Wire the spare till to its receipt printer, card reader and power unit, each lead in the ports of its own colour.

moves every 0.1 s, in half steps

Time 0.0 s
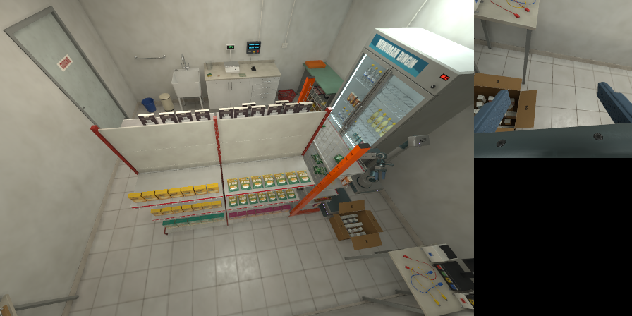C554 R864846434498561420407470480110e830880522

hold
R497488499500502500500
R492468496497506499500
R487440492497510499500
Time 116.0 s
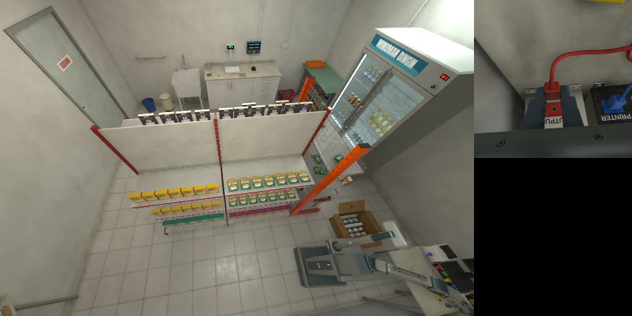C554 R976942193563578508488500599017e869859226

hold
hold
hold
R513496500
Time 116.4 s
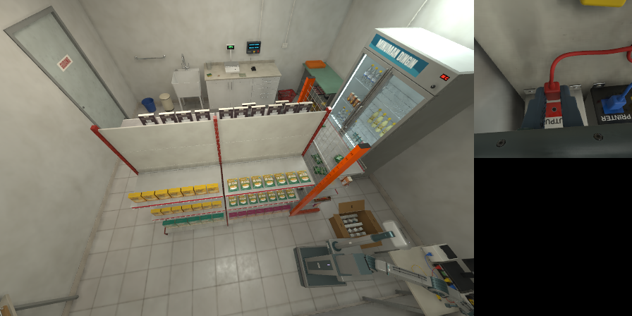C554 R976942193563578508488500599017e869859226

R528494502501500497500
R534494502
R530496501
R523496501
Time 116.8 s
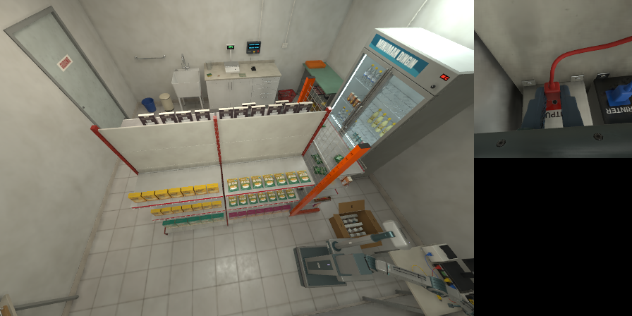C554 R982940193563577508487500599017e871864227

R520498502
R511500501
hold
R500500500
hold
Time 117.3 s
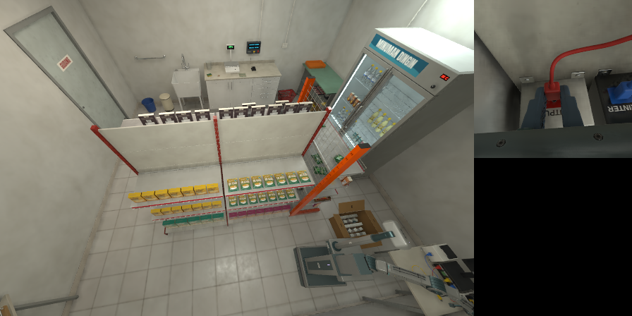C554 R984941193564577508487500599017e873867227

hold
hold
R504498501
R508498499
R511498501
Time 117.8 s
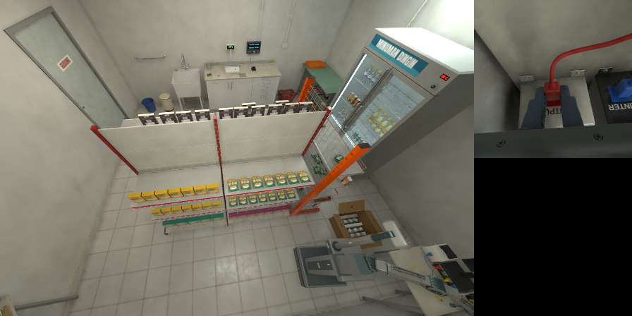C554 R985940193563577508487500599017e873867227

R511498501
R513498502
R513500502
R517496501
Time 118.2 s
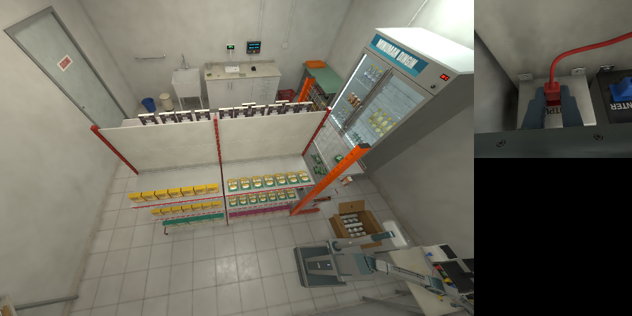C554 R987941194563577509487499599017e875870228

R517496501
R521496500
R523496501
R521496500
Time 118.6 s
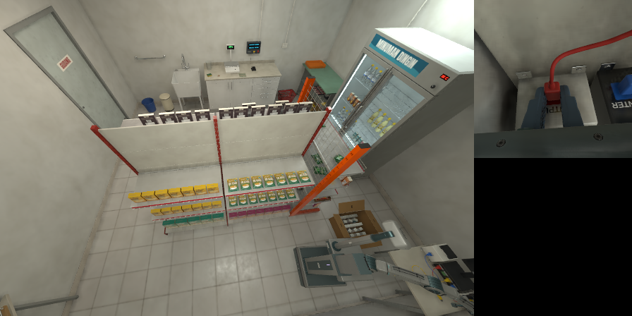C554 R988941194562578509487499599017e876873228

R525496500
R532496500
R504504499500500500500
hold
